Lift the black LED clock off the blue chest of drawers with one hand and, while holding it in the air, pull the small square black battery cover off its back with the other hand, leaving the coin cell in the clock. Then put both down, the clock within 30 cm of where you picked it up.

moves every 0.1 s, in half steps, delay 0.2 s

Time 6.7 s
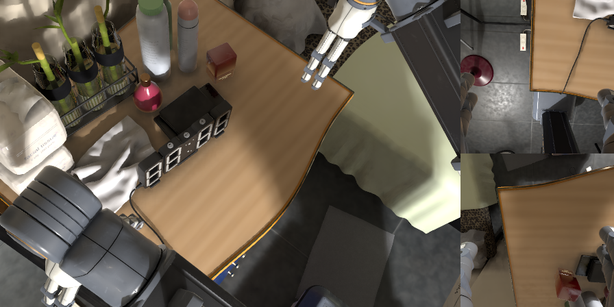C566 R562672379501600500438501422126t500425646i512574647m488574647e577621360 L469665280500600500562500579126t500575645i512426647m488426647e489614267

R502498499 L502498499
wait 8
R500496496500502500500t500501500i500499500m500499500 Lt500499500i500501500m500501500
R488496491498510501500t500509500i500491500m500491500 L504496500503504501500t500491500i500509500m500509500
R476498486497520502500t500512500i500488500m500488500 L505498501507510500500t500488500i500512500m500512500
R466500481494528501500t500511499i500489499m500489499 L508498502510514501500t500489500i500511500m500511500
R459500477494532501500t500508499i500490499m500490499 L509498504510516501500t500492500i500511500m500511500
R456500477493534504500t500506500i500489500m500489500 L510498506510516501500t500494500i500511500m500511500
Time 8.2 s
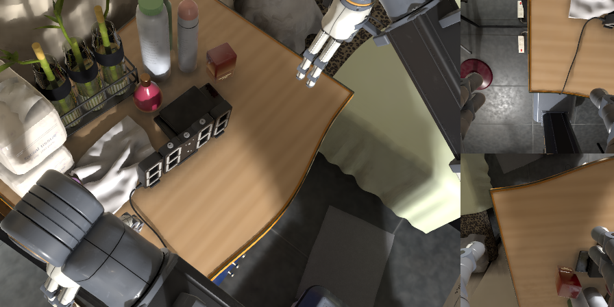C566 R558672376500600498428498430108t500437646i512562647m488562647e573621360 L470665281500600504566497575109t500564646i512438647m488438647e490614266

R455500478493536504500t500506500i500488500m500488500 L510498506510518501500t500494500i500511500m500511500
R455500478492536502500t500506500i500488500m500488500 L510498506513518502500t500494500i500511500m500511500
R454500476490534503500t500507500i500488500m500488500 L510498506513518502500t500493500i500511496m500511496
R456500477489534502500t500508500i500489500m500489500 L510500506513518502500t500492499i500511491m500511491
R456498477489536502500t500509500i500495500m500495500 L510500506513520502500t500492500i500506494m500506494
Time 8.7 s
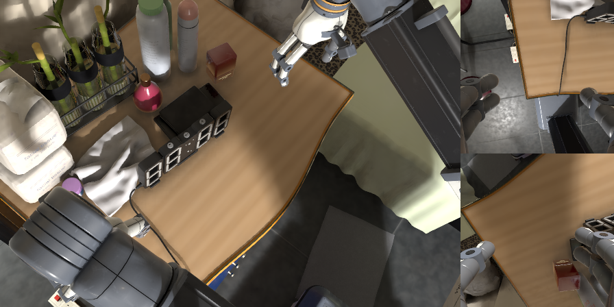C566 R545673370496600492410493456081t500447646i512544647m488544647e564622358 L472665283500599514577491563082t500554646i512455646m488455646e492615262

R456498477489536502500t500509500i500496500m500496500 L510500506512520500500t500491496i500504494m500504494
R456500477488536500500t500509500 L511498507512518500500t500491492
R455500478487534498500t500499500i500497500m500497500 L511498507513518502500t500494494i500501499m500501499
R455500478487534498500t500510499i500489499m500489499 L510498506513518502500t500495503i500505499m500505499
R456500477488534500500t500503500i500498500m500498500 L510500506512518500500t500502503i500499500m500499500
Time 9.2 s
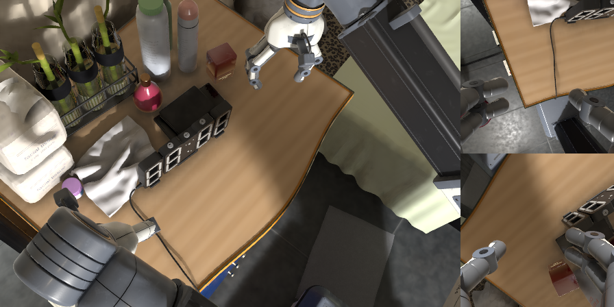C566 R533674364493598484401491488062t500458646i512537647m488537647e555623358 L474666286502597525587486547060t500540639i512463637m488463637e493616259

R455500475490534499500t500514498i500492499m500492499 L510500506512518500500t500498497i500499500m500499500
R454498476490534499500t500499500i500505500m500505500 L510500506513520502500t500493495i500503499m500503499
R455498478491536501500 L510498506513520502500t500499496i500499500m500499500
R456500477491536501500t500495501 L511498507513518502500t500501497
R456500477491536501500 L511500507512518500500
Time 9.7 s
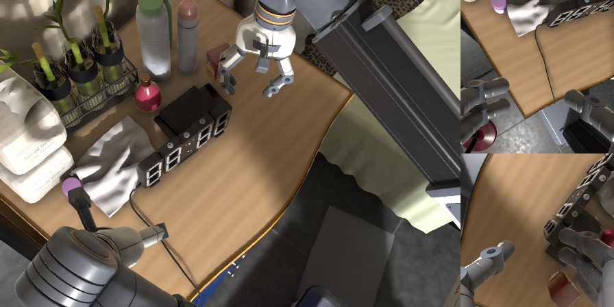C566 R520674358488597478402492520053t500464645i512534646m488534646e547624357 L476666288506594535594483530053t500535638i512466637m488466637e493619255

R456500477491536501500 L509500508512518500500
R456500477491536501500 L508498507513518502500
R455500475491534501500 L510498506513518502500
R456498477491534501500 L510498506512518500500
R456498477491534501500 L508500507510516501500
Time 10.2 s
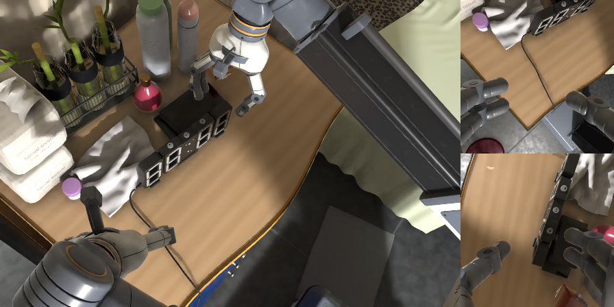C566 R508675352480595475414496551057t500462646i512537646m488537646e540625353 L479666290511590543598482512057t500538636i512463637m488463637e493621253

R459500477491534501500 L507498505510514501500
R466500481492528502500 L509498504510512501500
R474498483494522501500 L506498503507512500500
R485496490498514501500 L505498501
hold
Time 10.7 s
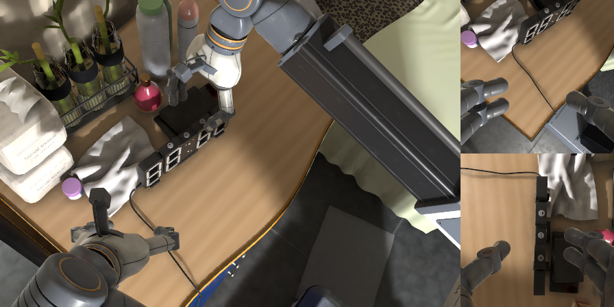C566 R498676347473593474431500572057t500462646i512537646m488537646e534627349 L480667292516586549598483498057t500538636i512463637m488463637e492623252

hold
hold
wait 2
R505494497 L503496498
L505494497
hold
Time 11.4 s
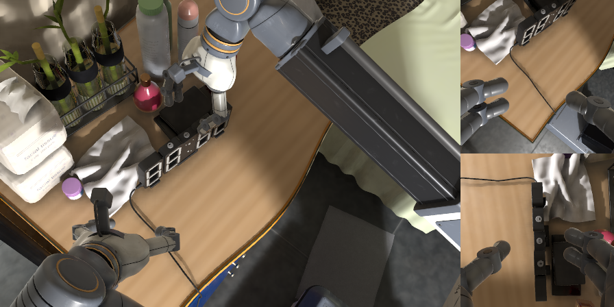C566 R497675347473593475433500574057t500462646i512537646m488537646e534627348 L480667292517586549598483497057t500538636i512463637m488463637e491623252

hold
L502498499
R502500499t500503500i500497501m500497501
R499516498502500496500t500511500i500489501m500489501
R495536496506502494500t500507499i500495500m500495500
R492554493508502491500t500502500
R491564492510502490500t500502499i500498499m500498499
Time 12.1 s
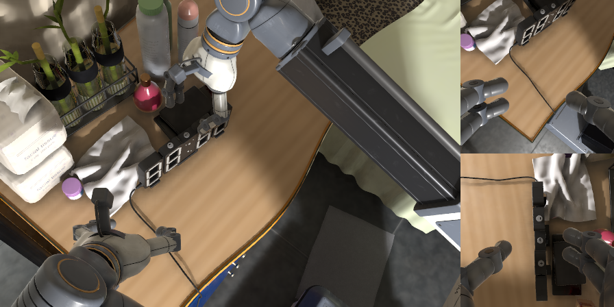C566 R497678346474594476433500574046t500468646i512531647m488531647e533629347 L481666292517586549598483497057t500538636i512463637m488463637e492623252

R492566493508502491500t500513497i500489498m500489498
R495566496506502494500t500502500i500498500m500498500
R501556497t500505500i500496500m500496500
R503542498t500496502i500502501m500502501
R502522499500500500500t500498501
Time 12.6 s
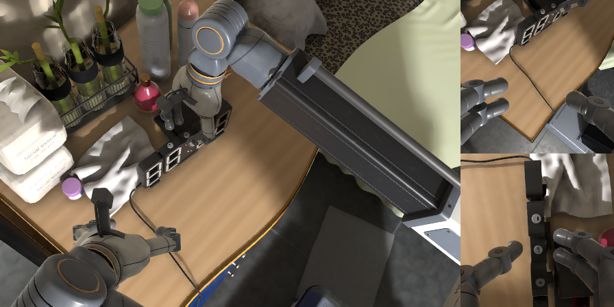C566 R495695345480597483434500575033t500475644i512525646m488525646e528643343 L481666292517586549598483497057t500538636i512463637m488463637e492623252

R502506499
hold
hold
Rt500503500i500497500m500497500
Rt500505500i500495500m500495500
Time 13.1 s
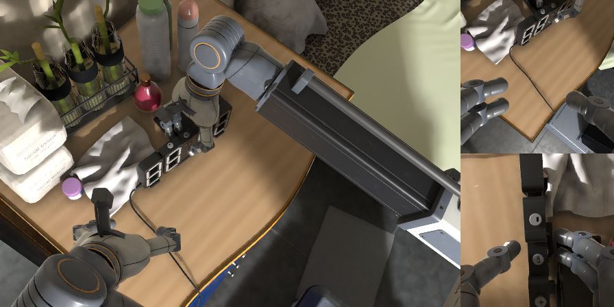C566 R495700345481597483434500575035t500473645i512526647m488526647e528646343 L481666292517586549598483497057t500538636i512463637m488463637e492623252

Rt500505500
Rt500505500i500495500m500495500
Rt500505500i500495500m500495500
Rt500505500i500495500m500495500
Rt500505500i500495500m500495500
Rt500502500i500495500m500495500
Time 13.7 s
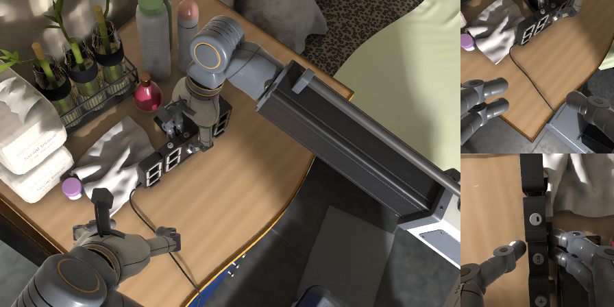C566 R495700345481597483434500575020t500481645i512519647m488519647e528645343 L481666292517586549598483497057t500538636i512463637m488463637e492623252

Rt500504499i500497499m500497499
Rt500515494i500489496m500489496
Rt500525487i500482492m500482492
Rt500528484i500479490m500479490
Rt500527485i500478490m500478490
hold
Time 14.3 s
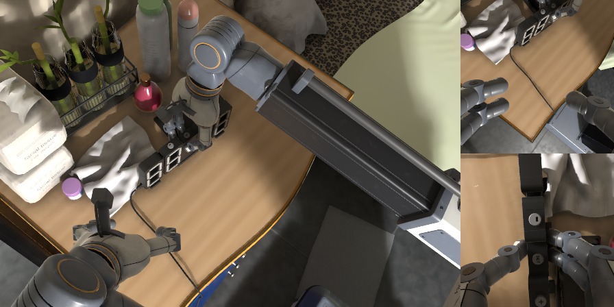C566 R495700345481597483434500575014t500485645i512516646m488516646e528645343 L481666292517586549598483497057t500538636i512463637m488463637e492623252

Rt500526486
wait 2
R508476491 L504498502503502501500t500497495i500505493m500505493
R516456484500498500500 L506500503504506500500t500495493
R524444477500488504500 L509500504504508500500i500504495m500504495
R527448475501478509500 L510500506506508499500i500503499m500503499
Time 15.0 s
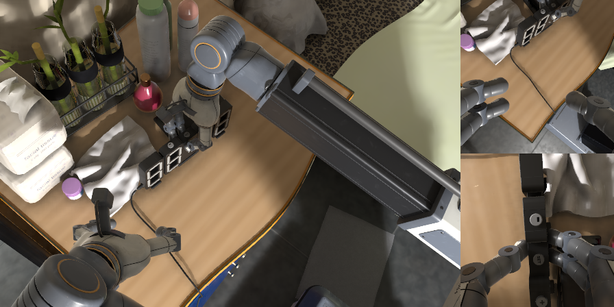C566 R496697344481597483434500575013t500485645i512516646m488516646e530642341 L481667293517585550598483496052t500536633i512467634m488467634e492624252

R527458480501472513500 L512502509507510500500
R524470482502468515500 L512504509509512499500t500499501i500502500m500502500
R523478484502466515500 L516504512511514498500t500497501
R522484485500466516500 L516504512511516498500t500498501i500503499m500503499
R521488488500466516500 L517506513511518498500t500499500i500501500m500501500
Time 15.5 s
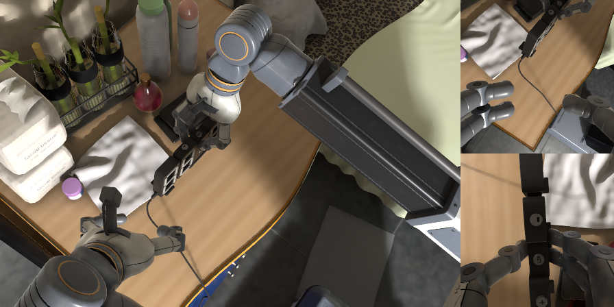C566 R502687339475595479419492558013t500485645i512516646m488516646e539636339 L483668295522582553597483486044t500532629i512471631m488471631e491627252

R519488489502466515500 L517506513512518497500
R519488489501466513500 L517504513513518499500i500499500m500499500
R519490489501466513500 L517504513513518499500
R519492489500466516500 L518506515512518500500
R519492489500466516500 L518506515511516498500
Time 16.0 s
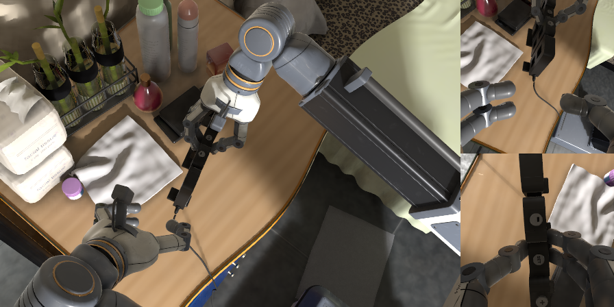C566 R506684336471591471407480531013t500485645i512516646m488516646e545636340 L487669299532576557594484469042t500531630i512472631m488472631e489631253

R519490489502466515500 L517504513512516497500
R517490490502466515500 L517506513512518497500
R517490490500466516500 L517506513513518499500
R517492490500468516500 L518506515513518499500
R519492489502468515500 L517504513513518499500
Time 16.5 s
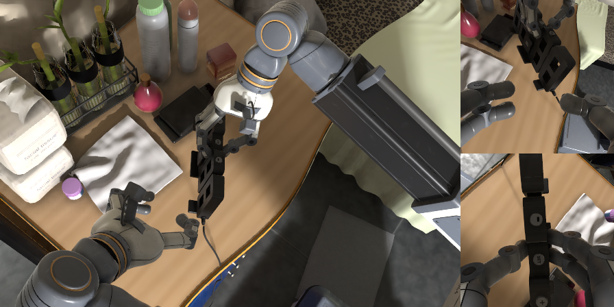C566 R510683333469587462406467501013t500485645i512516646m488516646e550637342 L491672303542569559587487453042t500531630i512471631m488471631e487637256

R519492489502466515500 L517506513511518498500
R517492490501466513500 L517506513511516498500
R516492488499466514500 L518504515513516499500
R517490490500466516500 L517504513513518499500
R519490489502466515500 L517506513511518498500
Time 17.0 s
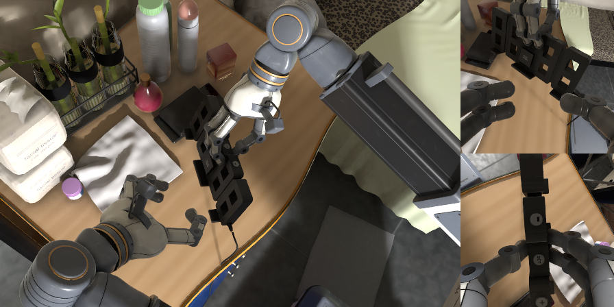C566 R515682331470583453415455474013t500485645i512516646m488516646e553638344 L496674307552562559579492439042t500531630i512471631m488471631e486642260

R517492490502468515500 L514504513509514499500
R516492488501468513500 L513502511509512499500
R516492491500472512500 L511502507509512499500
R512492493501478509500 L510502506506510499500
R507494496501488506500 L506500503
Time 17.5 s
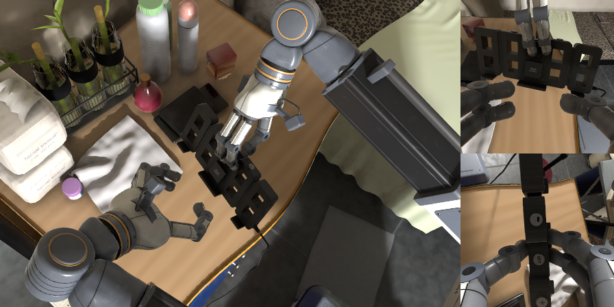C566 R519680328475580445433445450013t500485645i512516646m488516646e554638346 L499675311560556557570498428042t500531630i512471631m488471631e484646264

R504496495
hold
hold
hold
R502496499
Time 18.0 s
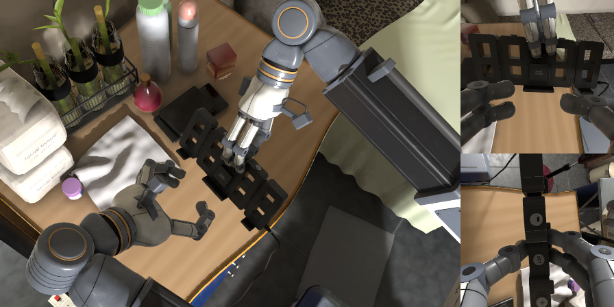C566 R520680327476579444439443445013t500485645i512516646m488516646e554638346 L500676312562555556567499426042t500531630i512471631m488471631e484647265

hold
hold
hold
hold
hold
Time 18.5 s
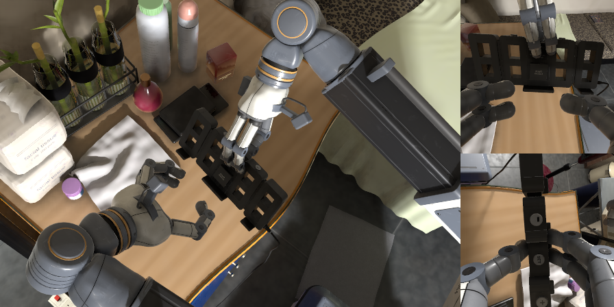C566 R520680327476579444439443445013t500485645i512516646m488516646e554638346 L500676312562555556567499426042t500531630i512471631m488471631e484647265

hold
hold
L519510510503500501500
L536524523502498503500
L547534533502498503500
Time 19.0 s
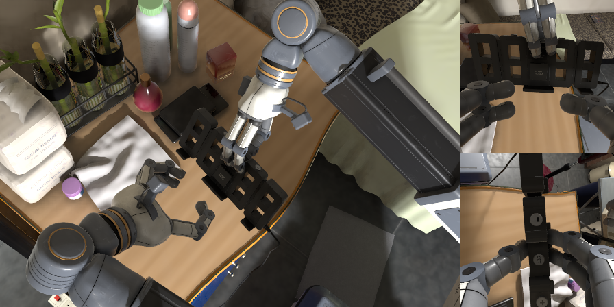C566 R520680327476579444439443445013t500485645i512516646m488516646e554638346 L500676312562555556567500426042t500531630i512471631m488471631e485647265

L546536536
L541532532501498502500
L534524527
Rt500525487m500477490 L524518518
L516510512
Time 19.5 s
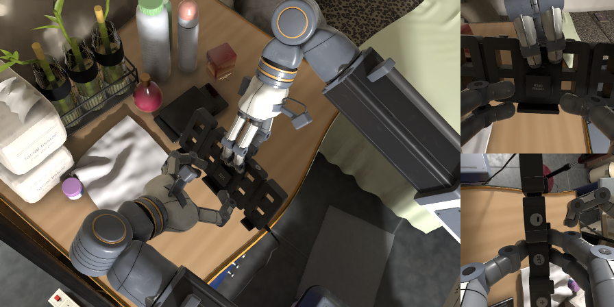C566 R520680327476579444439443445013t500485645i512516646m488516646e554638346 L511685320560555558568502427042t500531630i512471631m488471631e495655271

L509504504
hold
hold
hold
hold
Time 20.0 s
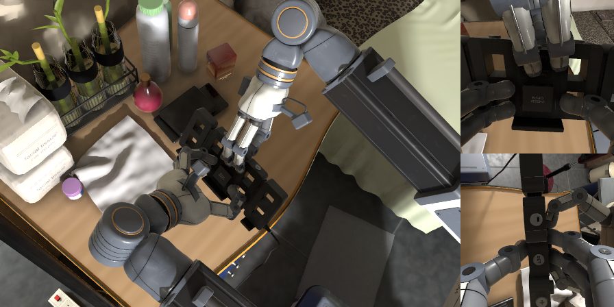C566 R520680327476579444439443445013t500485645i512516646m488516646e554638346 L513688323560555558568502427042t500531630i512471631m488471631e497656273

Lt500494500i500505500m500505500
hold
Li500505500m500505500
Lt500497500i500505500m500505500
Li500505500m500505500
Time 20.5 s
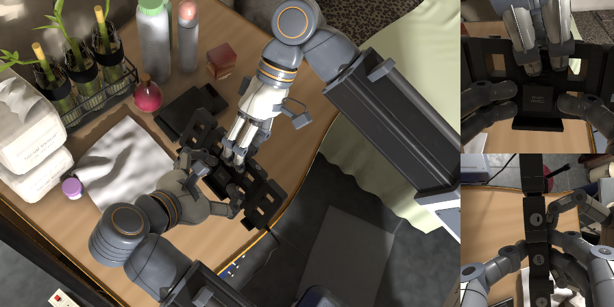C566 R520680327476579444439443445013t500485645i512516646m488516646e554638346 L513688323560555558568502427034t500526630i512475631m488475631e497656273

Lt500498500i500505500m500505500
Lt500497500i500505500m500505500
Lt500496500i500501500m500505500
Lt500500499m500501500
Lt500498498i500503499m500502499
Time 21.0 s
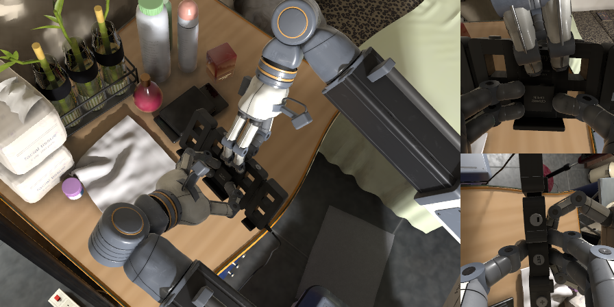C566 R520680327476579444439443445013t500485645i512516646m488516646e554638346 L513687323560555558568502427025t500523630i512481631m488481631e497656273

Lm500502498
Lt500497499i500504499m500503499
Lt500497499m500503499
hold
hold
hold
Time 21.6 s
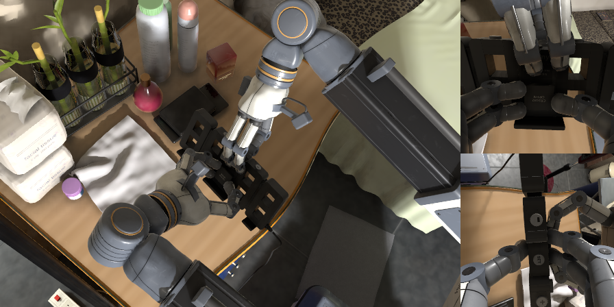C566 R520680327476579444439443445013t500485645i512516646m488516646e554638346 L513687323560555558568502427023t500522629i512482631m488482630e497656273

hold
L502496499
L501496497
hold
L500496496
L500494496
L500494496
L500494496t500496498i500504498m500504498
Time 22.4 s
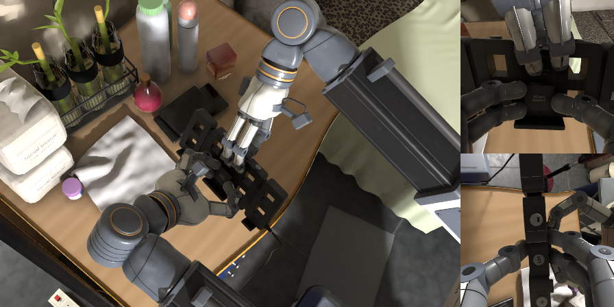C566 R520680327476579444439443445013t500485645i512516646m488516646e554638346 L513687323560555558568502427023t500522629i512482631m488482631e496656272

L500494496t500495498i500505498m500505498
L499494494
L499494494t500494498i500506498m500506498
Rt500525488i500477489m500477489 L499494494t500493497i500506497
L499492494i500506497
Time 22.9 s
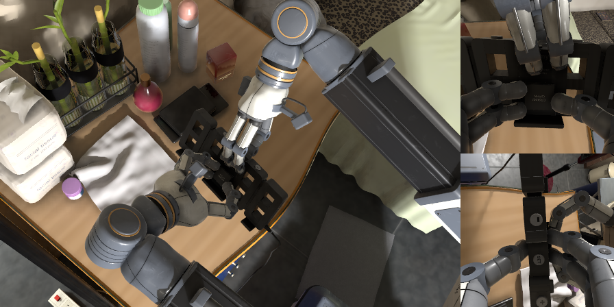C566 R520680327476579444439443445013t500485645i512516646m488516646e554638346 L512687322560555558568502427023t500522630i512482631m488482631e496655272

L497492495
L493490492t500491496i500507497m500507497
L489486485
L483478478t500489495i500508496m500508497
L476474475
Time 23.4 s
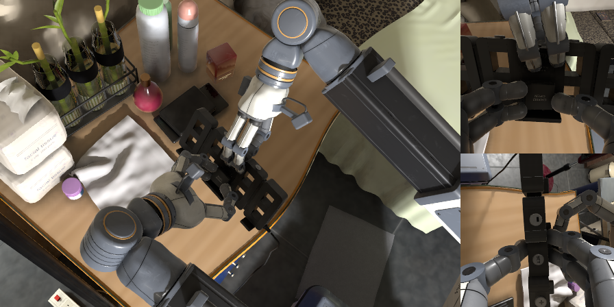C566 R520680327476579444439443445014t500485645i512515646m488515646e554638346 L510685320560555558568502427022t500522630i512483631m488483631e494654270

L476474475
L481476479t500488494i500509496m500509496
L489484485
hold
hold
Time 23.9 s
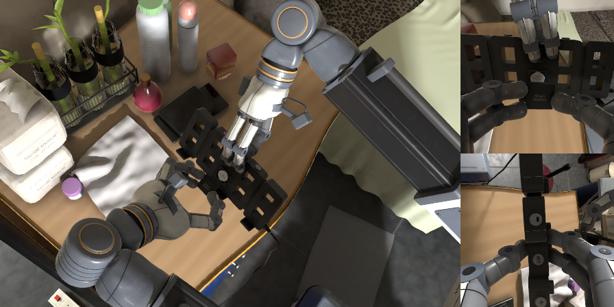C566 R520680327476579444439443445014t500485645i512515646m488515646e554638346 L505680315560555558568502427022t500522631i512483631m488483631e489649266

hold
R500498500499508498500 L488488486
R498500501499516494500 L474480476497498502500
R497500502498524489500 L466482469490492506500
R495500503499528487500 L467492471483486507500
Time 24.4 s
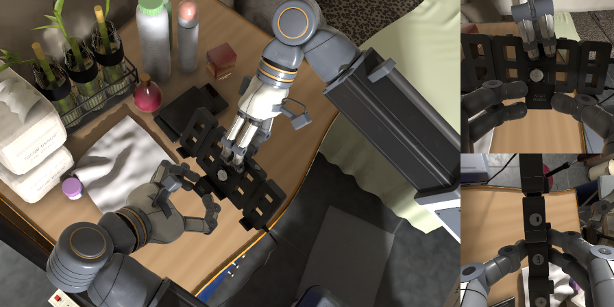C566 R519680328475579445435444449014t500485645i512515646m488515646e554638346 L502678312559556558569502427022t500522631i512483631m488483631e487648264

R495502503499530487500 L471504478480484509500
R493502504499532487500 L474512483478484510500
R493502504499534487500 L477516488476482511500
R493502504498534485500 L480518489476482511500
R493502504498534485500 L482520489478482510500
